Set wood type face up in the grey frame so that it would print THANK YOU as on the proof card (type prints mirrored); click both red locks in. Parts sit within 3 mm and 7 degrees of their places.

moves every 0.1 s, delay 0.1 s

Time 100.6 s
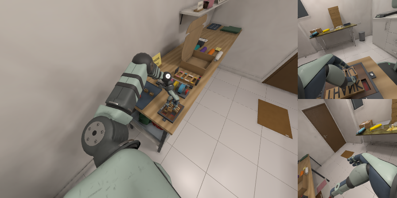C552 R614561259509534594595525482081t513490603i518589604m503590605r489590602e593545157 L540639345470584454417500555014t513479604i512442605m505462553r492465548e495563347 E549551

L513511491500509499500
L504513496500504500500
L500509499
hold
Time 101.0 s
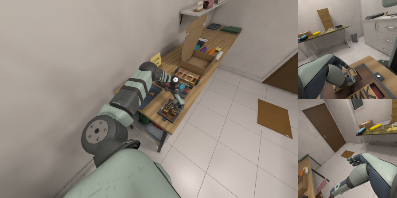C552 R614561259509534594595525482081t513490603i518589604m503590605r489590602e593545157 L544644343466584457422500563014t513479604i512442605m505462553r492465548e499570346 E549551

hold
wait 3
L498499500
hold
L498499499
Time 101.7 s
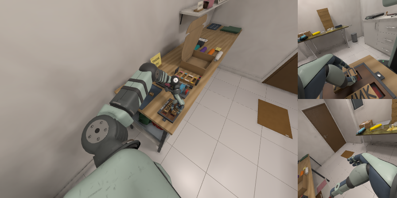C552 R614561259509534594595525482081t513490603i518589604m503590605r489590602e593545157 L544644343466584457422500562014t513479604i512442605m505462553r492465548e499570346 E549551

Lt500484495r500499499
hold
hold
hold
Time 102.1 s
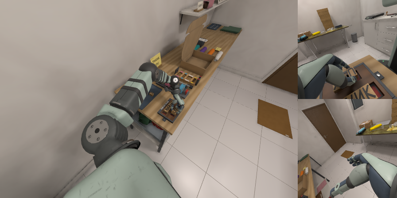C552 R614561259509534594595525482081t513490603i518589604m503590605r489590602e593545157 L544644343466584457422500562014t512479604i512442605m505462553r492464547e499570346 E549551

hold
hold
L499501499
L500503500
L500504501
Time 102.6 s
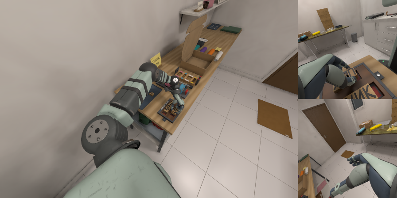C552 R614561259509534594595525482081t513490603i518589604m503590605r489590602e593545157 L544645343466584457422500562014t511479604i512442605m505462553r492464547e499571346 E549551

L499503501500499500500
L499503500
L499503499
L500503499
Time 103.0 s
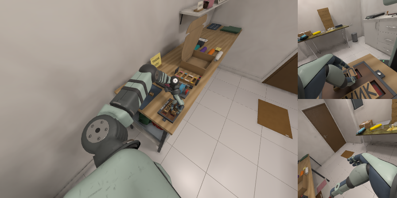C552 R614561259509534594595525482081t513490603i518589604m503590605r489590602e593545157 L544646344466584457421500562014t511479604i512442605m505462553r492464547e499572346 E549551

L500503500
L501503501
L501503501
L500501501
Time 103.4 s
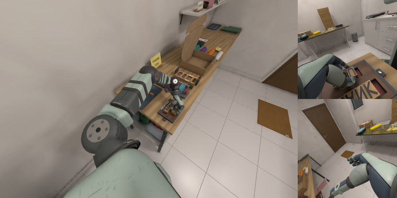C552 R614561259509534594595525482081t513490603i518589604m503590605r489590602e593545157 L545648344466584457421500562014t511479604i512442605m505462553r492464547e499575346 E549551

hold
L499500499
hold
hold
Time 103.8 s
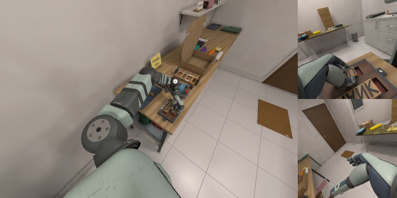C552 R614561259509534594595525482081t513490603i518589604m503590605r489590602e593545157 L545648345466584457421500562014t511479604i512442605m505462553r492464547e499575346 E549551

Lt502484496
Lt502488497i502512497
L500499500t501496499i501504499
Lt499500500i500499500
Lt499500500
Lt499501500i500499500
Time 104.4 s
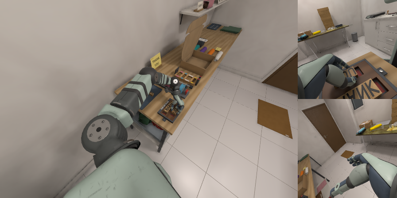C552 R614561259509534594595525482081t513490603i518589604m503590605r489590602e593545157 L545648345466584457421500562017t512481604i512440605m505462553r492464547e499576346 E549551

hold
Lt500503500i500497500
Lt500503500
L499498499t500501500i500499500
L499492499t500504500i500497500m500500502r500501502
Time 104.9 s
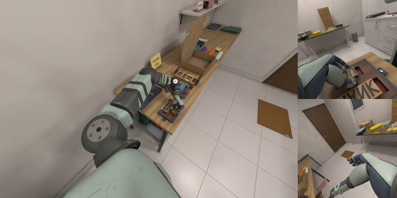C552 R614561259509534594595525482081t513490603i518589604m503590605r489590602e593545157 L545648345466584457421500562021t512483604i512437605m505462553r492464547e498575346 E549551

L498484499m500500505r500502505
L495476501t501504500m500502506r500502505
L491473503501499499500m500501506r500502505
L483479508503498498500m500500505r500501504
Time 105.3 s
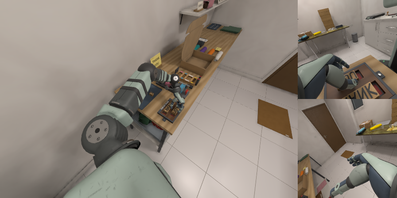C552 R614561259509534594595525482081t513490603i518589604m503590605r489590602e593545157 L544639346467584457421500561024t512487604i512435605m505464559r492466552e497567347 E549551

L474489514504496497500r500500503
L468496518504495497500r500500502
L467498518504495497500i500499500m500500501
L466499519505495497500
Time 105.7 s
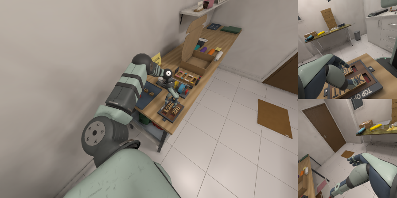C552 R614561259509534594595525482081t513490603i518589604m503590605r489590602e593545157 L532637353473588460417500556025t512487604i512435605m505463562r492466555e491559347 E549551

L465499519505495497500
L464499520505495497500
L463500521506495497500
L462500522506495497500
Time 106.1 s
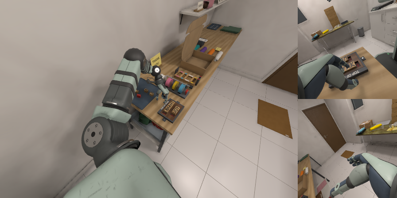C552 R614561259509534594595525482081t513490603i518589604m503590605r489590602e593545157 L517637362480592466413500550026t512487604i512434605m505463562r492467555e483555349 E549551

L460499522506495497500t500499500i500501500e473496503
L459499523507494496500e470497503
L458499523507494497500
L457500524507494497500
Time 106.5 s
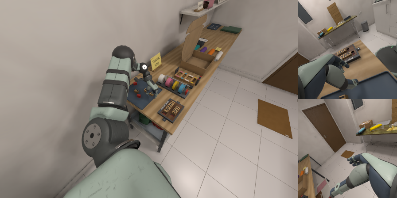C552 R614561259509534594595525482081t513490603i518589604m503590605r489590602e593545157 L500637373488596473409500542025t512486604i512435605m505463562r492466555e471554349 E549551

L457499525507494497500
L461500522506494498500
L467499518506495498500
L476499513504496499500
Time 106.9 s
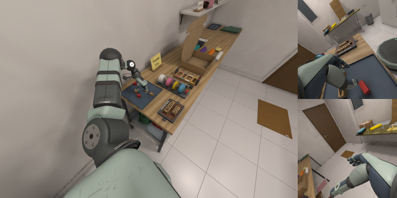C552 R614561259509534594595525482081t513490603i518589604m503590605r489590602e594545157 L484637383493598481406500534025t512486604i512435605m505463562r492467555e459557349 E549551

L484499509503498499500
L492499504
hold
hold
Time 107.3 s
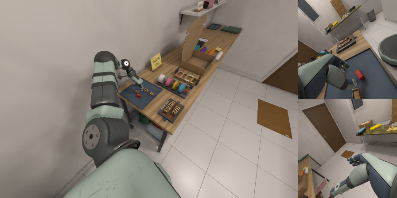C552 R614561259509534594595525482081t513490603i518589604m503590605r489590602e593545157 L480637385495598483405500533024t512486604i512435605m505463562r492467555e455559349 E549551

hold
hold
hold
L501499498
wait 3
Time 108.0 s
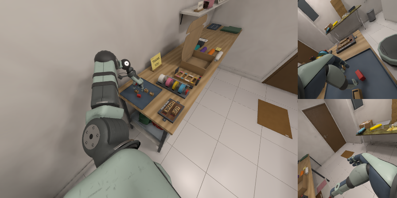C552 R614561259509534594595525482081t513490603i518589604m503590605r489590602e593545157 L480637385494598484405500533024t512486604i512435605m505463562r492467555e455559349 E549551

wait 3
L500505497500499500500
L501512495
L501518494500498500500
L501520494t500499500i500501500
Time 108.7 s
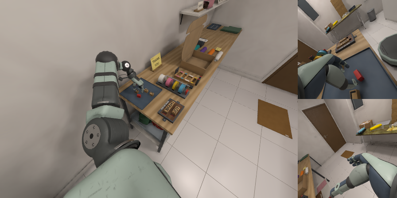C552 R614561259509534594595525482081t513490603i518589604m503590605r489590602e593545157 L481641384495598483405500531024t512486604i512435605m505463562r492467555e457560350 E549551

L500518496t500495500i500505500
L500514497t500492500i500508500
L499507498t500495500i500505500
Lt501495499i501505499m500500499
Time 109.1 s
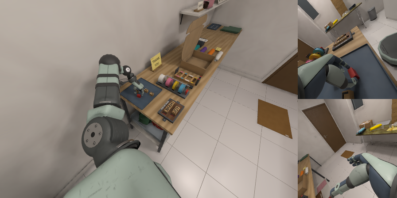C552 R614561259509534594595525482081t513490603i518589604m503590605r489590602e593545157 L481648383495598483405500531016t513481604i512440605m505463562r492467555e457564351 E549551

Lt501490498i502510498m500500497r500500498
L500499499t501484496i502516496
Lm500500497r500500497
Lt501484496i502515496m500500497
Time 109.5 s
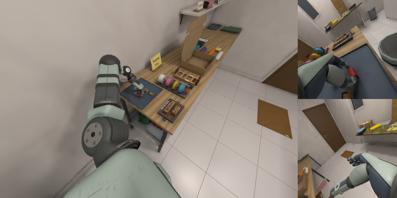C552 R614561259509534594595525482081t513490603i518589604m503590605r489590602e593545157 L481648383495598483405500531014t513480604i513442605m505463559r492466553e457564351 E549551

L500498499t501483496i502515496r500500498
L500492499m500500497r500500498
L501484498r500500498
L506477493501501500500
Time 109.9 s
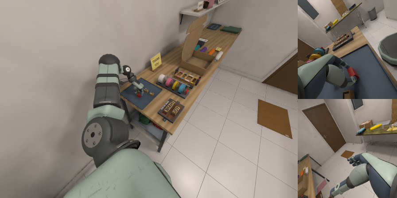C552 R614561259509534594595525482081t513490603i518589604m503590605r489590602e593545157 L481645383495598483405500531014t512479604i513442605m505463556r492466551e458561350 E549551

L512475488501502501500t502484496m500500498r500500498
L521483481500505501500
L528493475499506500500e526477494
L532498471500507500500i502516495m500499498r500499499
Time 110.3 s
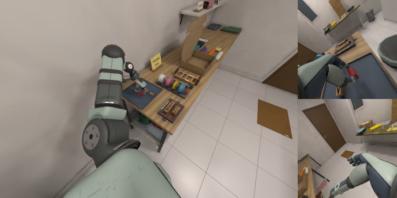C552 R614561259509534594595525482081t513490603i518589604m503590605r489590602e593545157 L489638376493598484407500536014t513479604i513442605m505463554r492466549e467551348 E549551

L533499470500508500500
L533499469500508500500
L535499469500508500500
L536499468500508500500t501484495r500499499
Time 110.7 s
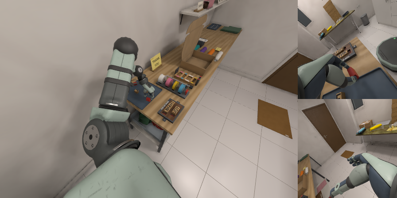C552 R614561259509534594595525482081t513490603i518589604m503590605r489590602e593545157 L504638364491599485411499547014t513479604i512442605m505462553r492465548e483544344 E549551

L537499467500508500500
L539499466500509500500
L538500466500509500500
L534504469499507500500
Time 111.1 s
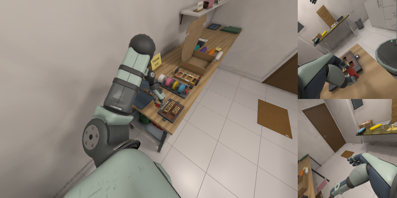C552 R614561259509534594595525482081t513490603i518589604m503590605r489590602e593545157 L520638350489598486418499557014t513479604i512442605m505462553r492465547e497540338 E549551

L527508475499506499500
L515512485
L505513494
L500508499500500500500
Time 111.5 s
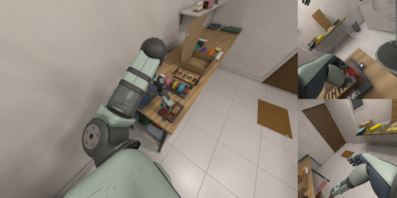C552 R614561259509534594595525482081t513490603i518589604m503590605r489590602e593545157 L528643343489598486421500562014t513479604i512442605m505462553r492465547e504543336 E549551

hold
hold
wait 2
L499500500
L498500501
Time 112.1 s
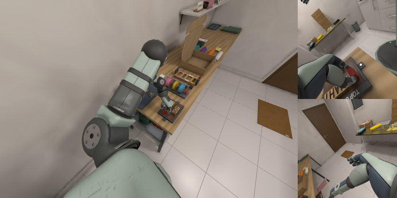C552 R614561259509534594595525482081t513490603i518589604m503590605r489590602e593545157 L528644343489598486421500562014t513479604i512442605m505462553r492465547e504544336 E549551

hold
hold
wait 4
L500500500
L501501501
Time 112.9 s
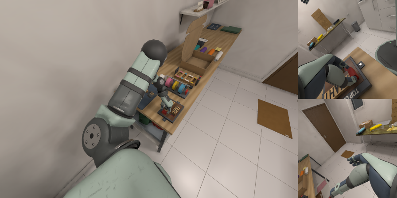C552 R614561259509534594595525482081t513490603i518589604m503590605r489590602e593545157 L528644344489598486421500562014t513479604i512442605m505462553r492465547e504544336 E549551

L501502502t500484496i503516496r500499500
L501503502
L501503501
L500503500
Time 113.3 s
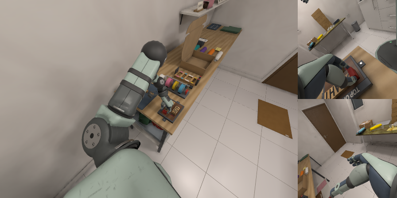C552 R614561259509534594595525482081t513490603i518589604m503590605r489590602e593545157 L528645344489598486421500562014t512479604i513442605m505462553r492464547e504545337 E549551

L499503500
L499503499
L499503499
L499504499
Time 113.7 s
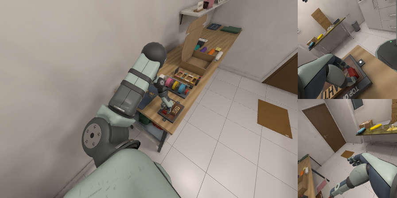C552 R614561259509534594595525482081t513490603i518589604m503590605r489590602e593545157 L528647345489598486421500562014t512480604i513442605m505462553r492464547e504546337 E549551

L499503499
hold
L499499500
hold
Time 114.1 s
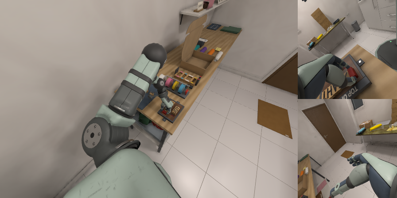C552 R614561259509534594595525482081t513490603i518589604m503590605r489590602e593545157 L528647345489598486421500562014t512480604i513443605m505462553r492464547e504547338 E549551

Lt502483495
L499500499
hold
hold
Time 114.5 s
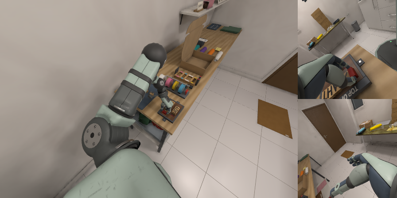C552 R614561259509534594595525482081t513490603i518589604m503590605r489590602e593545157 L528647345489598486421500562014t512479604i513442605m505462553r492464547e504547338 E549551

L500501499t504469487i504529487m500500501r500501501
L499504499t508454471i509543470
L498507499t510448461i511548460
L498509499t510448459i511548459r500500499
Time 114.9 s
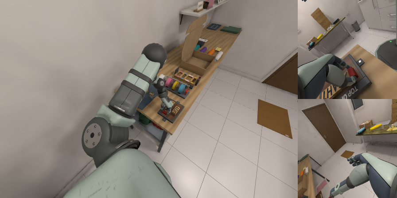C552 R614561259509534594595525482081t513490603i518589604m503590605r489590602e593545158 L528648345489598486421500562013t513478604i513443605m505462553r492465548e504547338 E549551

L498510499t509450461r500499499
L499511497i512551461m500500499
L500512496t509454463
L501512496
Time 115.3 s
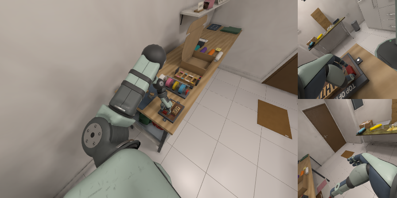C552 R615561259509534594595525482081t513490603i518589604m503590605r489590602e594545158 L528649346489599486422500562010t513472602i513437602m505462553r492464547e505549339 E549551

hold
L502512496500500501500
hold
hold
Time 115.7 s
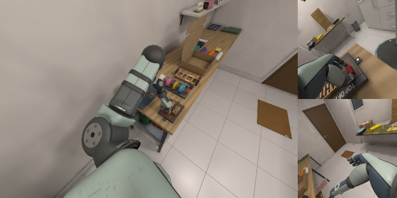C552 R615561259509534594595525482081t513490603i518589604m503590605r489590602e594545158 L528649346489599487422500562010t513472602i513437602m505462553r492464547e505549339 E549551

L502509496t507458470i510551470
L502507496t506463477i509547477m500500499r500500499
L503504496t504468483i507543483
L504501496t503474489i505537489
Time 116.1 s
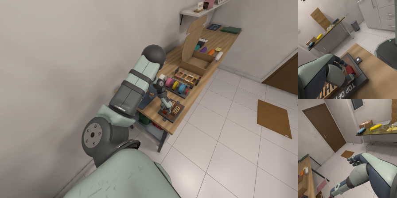C552 R615561259509534594595525482081t513490603i518589604m503590605r489590602e594545158 L528649346489598487422500562011t513473602i513438603m505462552r492464546e505548339 E549551

L503499496t502479493i504530493
L502497498t502479492i503524493
L501496499t502478492i502520494m500500501
L500495499t502478493i502517495
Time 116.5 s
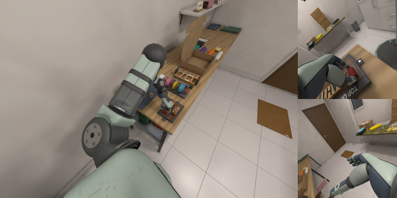C552 R614561259509534594595525482081t513490603i518589604m503590605r489590602e593545157 L528648345488598486422499562014t513479604i513443605m505462552r492464546e504547337 E549551

L500495499t501479493i502516495
Lt502480494r500500501
hold
Lt502481494i502516495
Lt502480494
L500496499t501490498i501508498
L500495499t500501500i500501500
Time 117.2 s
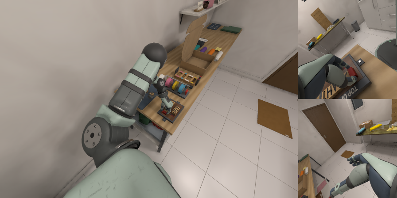C552 R614561259509534594595525482081t513490603i518589604m503590605r489590602e593545157 L528647344489598486422500562014t513479604i513442605m505462553r492464547e504547337 E549551

L500494499i500499500
hold
Lt500500499i500499500
Lt500501500i500498500
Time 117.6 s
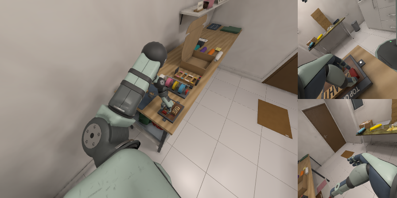C552 R614561259509534594595525482081t513490603i518589604m503590605r489590602e593545157 L528646345489598487422500562017t513481605i513441605m505462553r492464547e504546337 E549551

Lt500505500i500495500
Lt500505500m500501504r500501504
Lt500503500m500502506r500502505
L499501499m500501506r500502506
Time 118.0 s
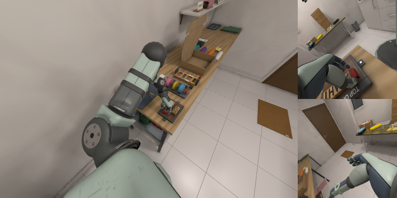C552 R614561259509534594595525482081t513490603i518589604m503590605r489590602e593545157 L528646345489598486422500562023t513486604i513437605m505463554r492464549e504546337 E549551

Lm500500505r500501504
Lt500499500m500499504r500501503
Lm500500503r500500502
hold
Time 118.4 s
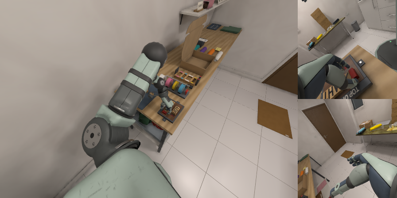C552 R614561259509534594595525482081t513490603i518589604m503590605r489590602e593545157 L528646344489598486422499562023t513486604i513436605m505463561r492466554e504546337 E549551

L499498499t500502500i500498500r500500501
L499492499
L498484500500499500500
L496478503500494500500
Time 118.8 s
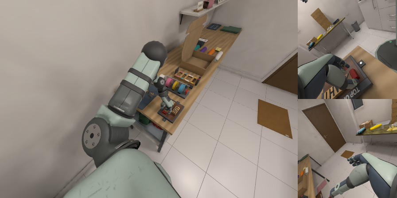C552 R614561259509534594595525482081t513490603i518589604m503590605r489590602e593545157 L528643344489598486421499562025t513487604i513435605m505464562r492466555e503543336 E549551

L493477507500488500500
L488485513500479500500
L485494517500472500500
L483500519500469500500
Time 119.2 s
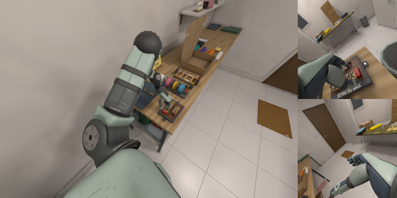C552 R614561259509534594595525482081t513490603i518589604m503590605r489590602e593545157 L524637350493598484407500537025t513487604i513434605m505464562r492466555e496537336 E549551

L483500520500468500500
L483500519500468500500
L483500519500469500500
L483500519500469500500
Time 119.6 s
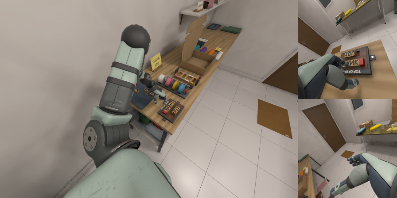C552 R614561259509534594595525482081t513490603i518589604m503590605r489590602e593545157 L518637358502598482400500491025t513487604i513434605m505464562r492466555e488534337 E549551

L483499519501468500500
L483500518501468501500
L483500518500469501500
L484499518500469500500
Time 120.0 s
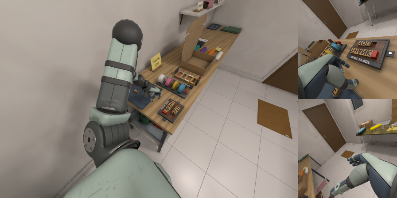C552 R614561259509534594595525482081t513490603i518589604m503590605r489590602e593545157 L511637366509598485415500447025t513487604i513434605m505464562r492466555e483530336 E549551

L483499518500468500500
L483500518500468501500
L483500518500469501500
L484500518501469501500
